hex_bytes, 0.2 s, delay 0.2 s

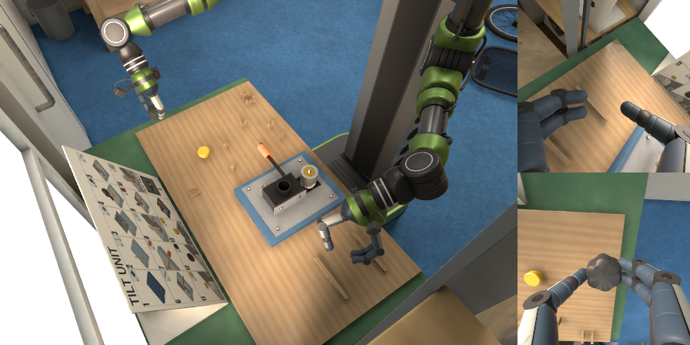R -334 785 754, 0 100 0, -64 0 76, 39, tips 0 -29 144, 12 27 146, -12 27 146. L 145 747 284, -37 76 -54, -93 -24 29, 40, tips 0 29 130, 12 -28 130, -12 -28 131. Base. Camera 886, -3 83 56, 100 4 0

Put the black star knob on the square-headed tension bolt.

8077FE726800800800CF380080080080080080080080080087D833750800800800AF6800800800800800800800800800800800800
